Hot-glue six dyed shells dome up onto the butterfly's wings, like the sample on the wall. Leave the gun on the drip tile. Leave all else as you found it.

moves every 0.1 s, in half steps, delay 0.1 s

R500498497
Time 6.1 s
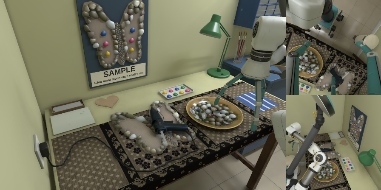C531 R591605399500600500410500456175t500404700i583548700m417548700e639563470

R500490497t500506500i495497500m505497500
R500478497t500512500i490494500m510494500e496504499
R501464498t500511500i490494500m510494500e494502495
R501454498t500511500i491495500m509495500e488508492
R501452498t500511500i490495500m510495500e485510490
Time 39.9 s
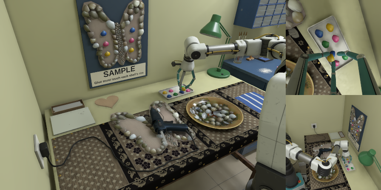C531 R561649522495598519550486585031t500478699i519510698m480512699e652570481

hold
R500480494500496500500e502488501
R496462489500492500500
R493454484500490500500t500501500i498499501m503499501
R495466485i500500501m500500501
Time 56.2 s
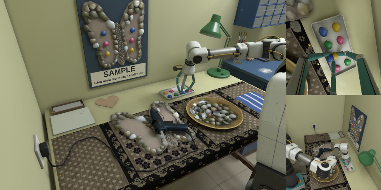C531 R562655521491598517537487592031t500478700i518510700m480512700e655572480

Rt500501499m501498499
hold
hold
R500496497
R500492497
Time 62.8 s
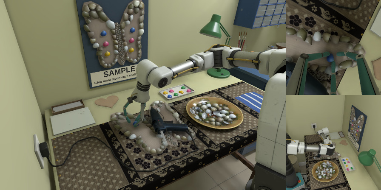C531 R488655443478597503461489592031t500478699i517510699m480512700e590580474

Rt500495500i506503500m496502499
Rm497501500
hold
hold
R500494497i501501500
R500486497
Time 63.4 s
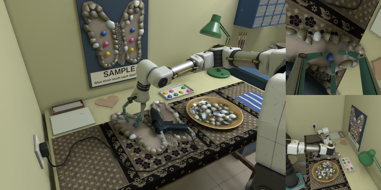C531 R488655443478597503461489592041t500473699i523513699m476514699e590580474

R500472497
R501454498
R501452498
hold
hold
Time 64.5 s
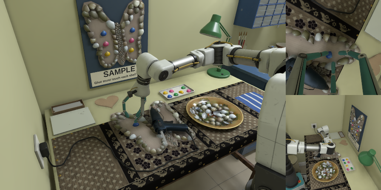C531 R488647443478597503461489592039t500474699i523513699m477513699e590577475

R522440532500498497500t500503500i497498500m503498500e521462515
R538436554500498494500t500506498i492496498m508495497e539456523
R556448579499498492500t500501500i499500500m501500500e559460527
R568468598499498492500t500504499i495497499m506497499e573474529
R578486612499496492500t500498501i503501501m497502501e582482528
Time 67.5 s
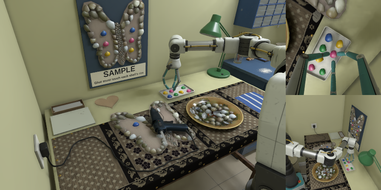C531 R546653526500600500452500588030t500479699i518511699m482511699e628570484

R498514496
R498508496
hold
hold
Rt500502500i498499500m502499500
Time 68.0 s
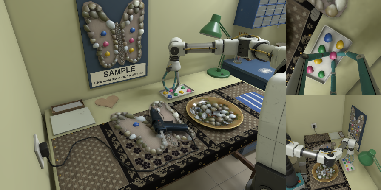C531 R546656526500600500451500587027t500480699i517510699m483510699e628571484

R500498497t500501500i499499500m501499500
Ri499499500m501499500
Rm501499500
Rt500501500i499499500
hold
Rm501500500
Ri499500500m501499500
hold
Rt500501500m501500500
R503498497m501500500
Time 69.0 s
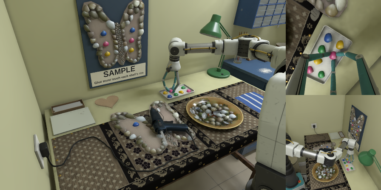C531 R546656526500600500451500587024t500481699i516509699m485508699e627572483

R506498500501510498500m499501500
R509498502501522498500
R511496502500534500500
R515496505500542500500e508498499
R515496505500546500500e507496501
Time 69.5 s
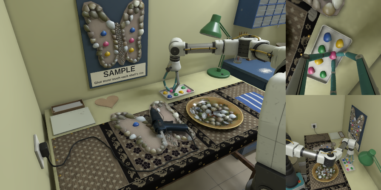C531 R547656527500600500460500592024t500482699i516509699m484509699e628572483

R516496506500548500500
R515498505500548500500
R517498504500548500500
R517496504500548500500
R516496503500548500500
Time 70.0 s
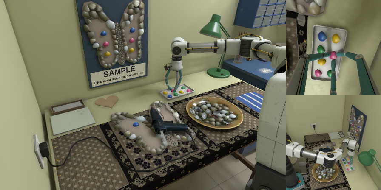C531 R550656528500600500491500600024t500482699i516509699m484509699e630571484

R515496505500548500500
R515498505501548498500
R516496506501548498500
R516496506500548500500
R516496506500548500500e510496498
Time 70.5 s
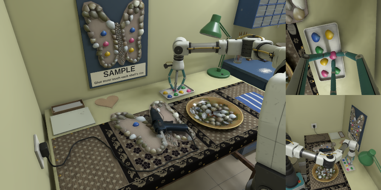C531 R553656529500600500525500597024t500482699i516509699m484509699e632572483

R516498506500548500500
R515498505500548500500
R515498505500548500500
R516498503500546500500
R516496503501544498500
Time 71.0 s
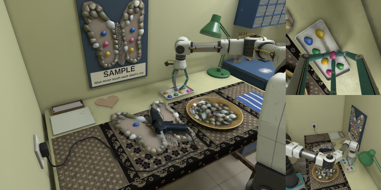C531 R556656531500600499558500581024t500482699i516509699m484509699e635572483

R511496502501532498500
R508498499
R508498491500500500500
R511498481500486500500
R515496473500478500500
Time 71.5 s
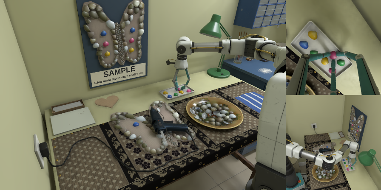C531 R558656532501600500571500571024t500482699i515509699m484509699e636572483

R518496470500478500500t500496500i504502500m497502500
R515496471500490500500
R509496474500500500500
R507496477t500497500i503502500m497502500
R507496480497502497500t500496500i503502500m497502500
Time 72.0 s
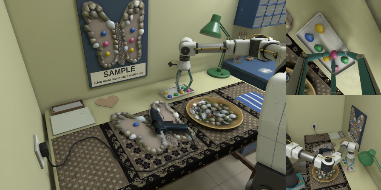C531 R561656527500600500563500577031t500478699i519511699m481511699e642572483

R507496480494496498500t500496500i504502500m496502500
R508494481490492497500t500497500
R506492484487488494500
R506492487481488492500
R505492488479490490500
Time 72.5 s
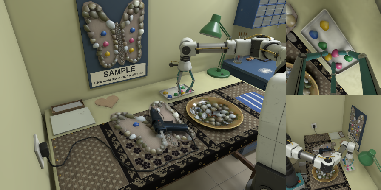C531 R563656523502600495562502579042t500472699i524514699m477514699e642572482

R503492490478492489500
R503492490479492490500
R503494490482492490500e455496503
R503494490487494494500
R504496493493494496500
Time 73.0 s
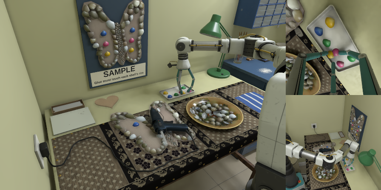C531 R564655521510598481557510582042t500472699i524514699m476514699e634571483

R502496494
hold
hold
hold
hold
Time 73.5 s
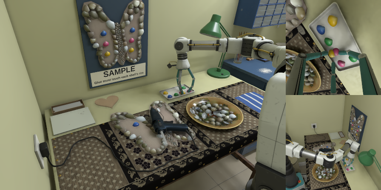C531 R565654520512597478555512583042t500472699i524514699m476514699e632571484

R497496495513498503500t500501500i499499500m502499500
R491494492525494508500
R487494491535492512500i499499500
R485494490536492513500t500501500i499499500
R485498490539492513500i500500501m499500500
R491500489539492513500
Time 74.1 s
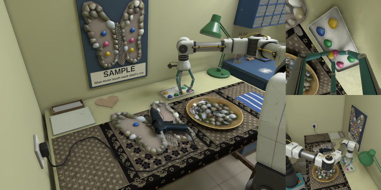C531 R563654520508600494552501586039t500474699i523513699m478513699e639570483

R495502488539492513500
R499502486535492512500
R499500489526494509500i500500499
hold
hold
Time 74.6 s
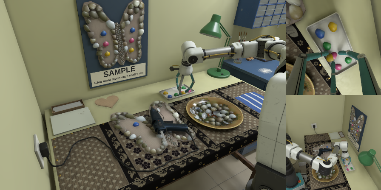C531 R561655520500598519548483586039t500474699i523513700m477513699e649572481

hold
hold
hold
Rt500504500i496498500m504498500
hold
Rt500504500i496498500m504498500
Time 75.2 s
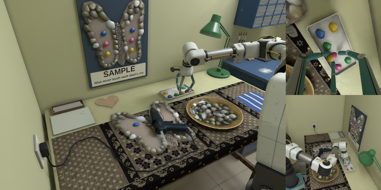C531 R561655520498598522547481586035t500477699i521512699m479512699e651572481

Rt500499500i500501500m501500500
Rt500501500i499500500m501499500
Rm502498500
hold
Rm502498499
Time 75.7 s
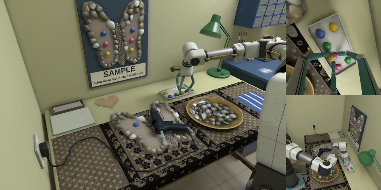C531 R561655520498598522547481586031t500477700i518511699m481512700e651572481

hold
hold
R500496497
R500492497
R498490499m500499500
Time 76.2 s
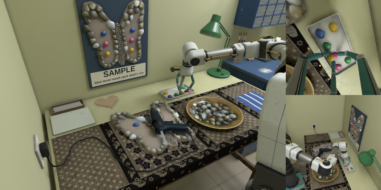C531 R561655520498598522547481586031t500477700i518511699m482511699e651572481

R498486499t500502500
R497482500m501499500
R497476500i499499500
R498470499t500502500
R501468498m501500500
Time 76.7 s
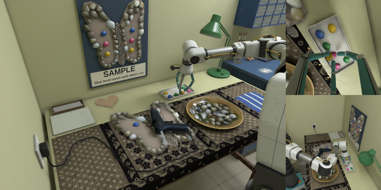C531 R561652521498598522547481586028t500479699i518510699m483510699e650571481

R501474498t500501500i501500500m500500501e502486501
Ri500500501
Ri499500500
hold
Rm501500499
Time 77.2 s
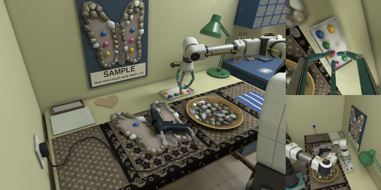C531 R561649521498598522547481586026t500481699i517510699m483510700e651569481

Rt500496500i503502500m497502499
Rt500495500i504502500m496502500
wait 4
R500502497t500498500i502501500m498501500
R498506499501502498500
R498514496501504498500
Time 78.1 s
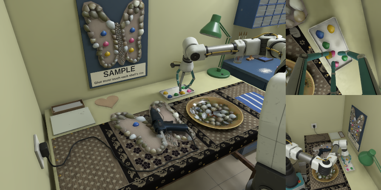C531 R561649521498598522547481586036t500475700i521512699m479512700e651569481

R498520496
R498526496501504498500
R500528497501504498500
R500522497
hold
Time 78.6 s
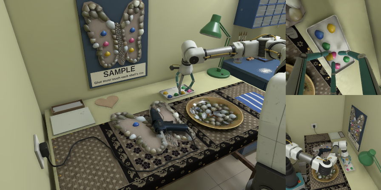C531 R561653521500597522549481585039t500474700i523513699m477513700e649571481

hold
hold
hold
hold
Rt500505500i496498500m505497500
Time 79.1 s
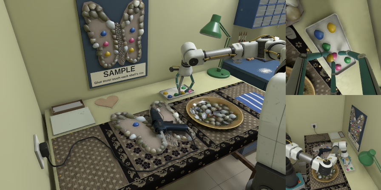C531 R561655520500597523550480585039t500474699i523513699m477513700e649572481

hold
Rt500505500i496498500m505497500
Rt500501500i499499500m502498499
Rm502498499
hold
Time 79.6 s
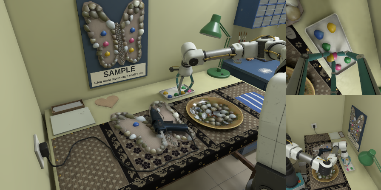C531 R561655521500597523550480585030t500478700i518511699m481511700e649572481

hold
hold
R500496497
R498492499
R498490499
R497486500m501498499
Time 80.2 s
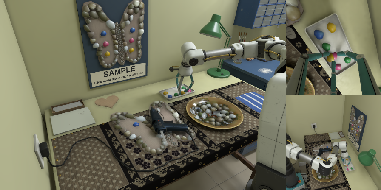C531 R561655521500597523550480585031t500478700i518511699m481511700e649572481

R497482500
R499476502
R500470500
R498466499
R500472497
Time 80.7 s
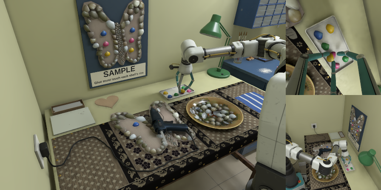C531 R560651521500597523550480584031t500478700i518511699m481511699e649571481

hold
hold
hold
hold
R497480495500498500500
R495464488500494500500
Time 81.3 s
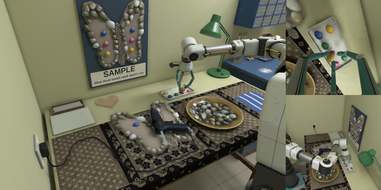C531 R560648521500597523550480585031t500478700i518511699m481511699e649570481

R488444477499486502500
R483436462497480500500
R470442440497472500500e497476503
R458456417497466500500
R448472398496460502500
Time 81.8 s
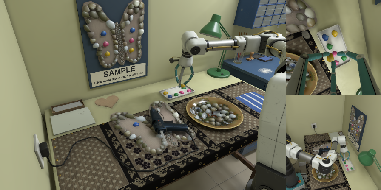C531 R557639515497598521539482590031t500478700i518511699m481511699e649567482

R442486387496458502500
R439492381496456502500
R437496380496456502500e468502507
R438498378496456502500
R440498380496456502500
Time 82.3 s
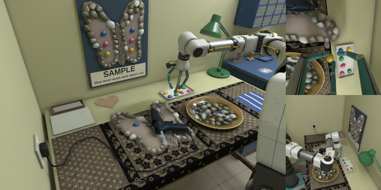C531 R543636490490598517508484598031t500478700i518511699m481511699e642566483

R439498381496456502500
R439498381495456503500
R439498381495456503500
R437498380496454505500e436506501
R437498380496454505500
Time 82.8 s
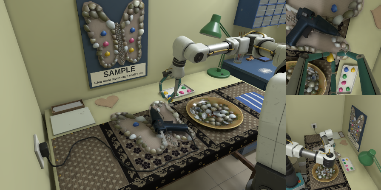C531 R532636468484598511481487597031t500478700i518511699m481511699e633568484

R437496380496456505500
R439496381496456502500
R437498383496456502500
R437502383496456502500e414508487
R437508383495454503500e417510484
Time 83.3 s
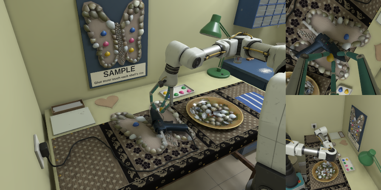C531 R519636444480598503452488587031t500478700i518511699m481511699e616569483

R442516390496456505500
R448524400497458503500
R458530417497462503500
R464530432497468503500
R472526450497474503500
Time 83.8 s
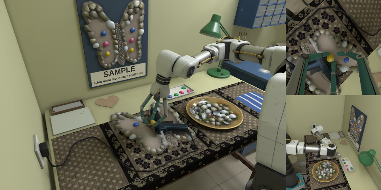C531 R508641424479598494429489570031t500478700i518511699m481511699e600572479

R480520462499480502500
R488512477
hold
hold
hold
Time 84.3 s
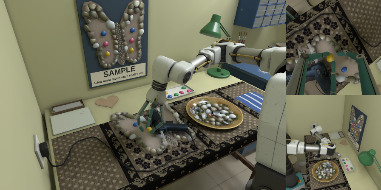C531 R504644418479597491422489562031t500478700i518511699m481511699e594575477

hold
R501514496
R501528496
R501542496
R501544496
R501538496
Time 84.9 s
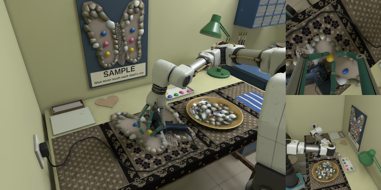C531 R504649418479597491422489562031t500478700i518511699m481511699e594578476

R501530496
R501522498
R500518497e504504501
hold
hold
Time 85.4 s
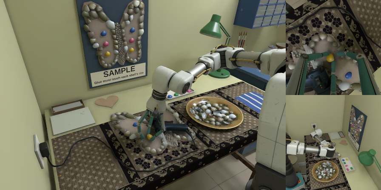C531 R505655417479597491422489562031t500478700i518511699m481511699e595581475

R500500497
hold
hold
hold
Rm501499500
hold
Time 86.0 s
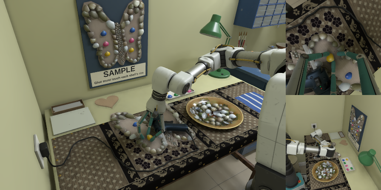C531 R505655417479597491422489562031t500478700i518511699m481511699e595581476

Rt500499500m499500500
Rt500498500i501501500m499501500
Rt500498500i502501500m498501500
Rt500497500i504502500m497502500
Rt500497500i504502500
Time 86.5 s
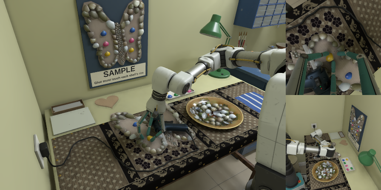C531 R505655417479597491422489562034t500476700i519511699m480512700e595581476

Rm498501500
hold
R501490498
R501480498
R500462497
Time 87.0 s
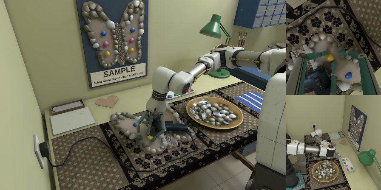C531 R505655417479597491422489562041t500473700i523513699m477514700e595581476

R500450497
R500458497
R500474497
hold
hold
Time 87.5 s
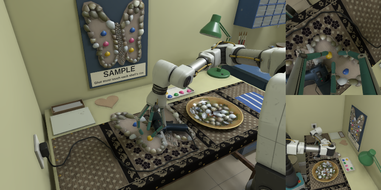C531 R505648417479597491422489562041t500473700i523513699m477514700e595577476

hold
R502478504t500503500i498499500m502498500
R504460514501502498500t500505500i496498500m504497500
R508440533501504498500t500505500
R516434556501508496500t500504499i496498499m504498499
R526448583501512493500t500509497i489494497m512494496
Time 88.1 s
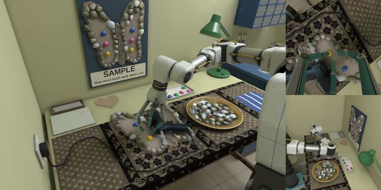C531 R506642421480598492423489563031t500478700i520511699m481511700e597573478

R534466608501514493500t500499500i499500500m501500500e564464524
R539484623502514491500t500497501m496502501
R538490630502514491500i505503502m494503502
R540496632502516491500
R540498632502516491500
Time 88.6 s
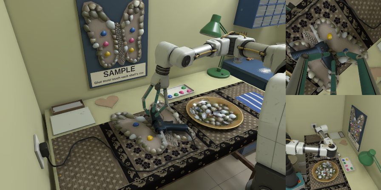C531 R512636441484598494428492569029t500479699i518511699m482510699e608568482

R541498633502516491500
R540496635502516491500
R538496633502516491500e547484506
R538496633504516493500
R540498632504514493500
